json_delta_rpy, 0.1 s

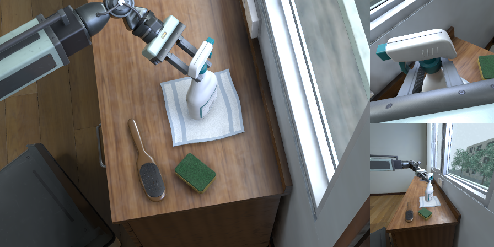R 683 -280 222, 28 -80 -53, -94 -33 -1, 33. Camera 261 -862 1557, 21 34 -92, 77 -64 -7

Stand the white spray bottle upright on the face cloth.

{"arm": {"position": {"x": -0.2, "y": -0.4, "z": -7.0}, "grip": 0.16}}
